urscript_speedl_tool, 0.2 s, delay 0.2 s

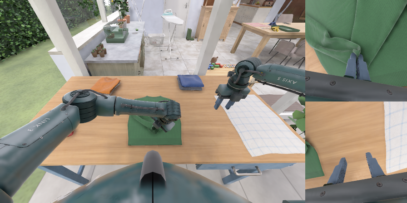R 340 404 374, 0 100 1, 100 0 1, 46. L 18 511 341, -27 91 32, 68 41 -60, 4. Base. Head 0 45. Camera 1366, 0 70 71, 100 0 0

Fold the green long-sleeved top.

speedl(in_tool([0.000, 0.000, 0.000, 0.00, 0.00, 0.00]), a=5) # right
rq_move(148) # right
speedl(in_tool([0.002, 0.005, -0.005, 0.00, 0.01, 0.02]), a=5) # left
rq_move(248) # left
set_base([0.000, 0.000, 0.00])
set_head([0.00, 0.00])
